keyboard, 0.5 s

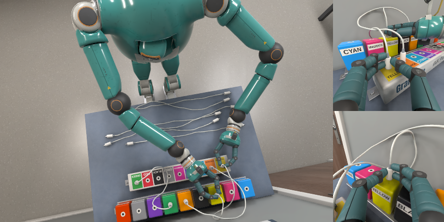R 196 865 -105, 67 1 -74, -73 -12 -67, 6, tips 0 -9 145, 12 13 146, -12 14 147. L 246 924 9, -36 0 -93, -93 12 35, 6, tips 0 11 145, 12 -11 146, -12 -13 147. Base. Camera 992, 0 97 26, 100 0 0

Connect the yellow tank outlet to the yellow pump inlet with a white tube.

R> d1 r2 x6 L> a1 r2 x6
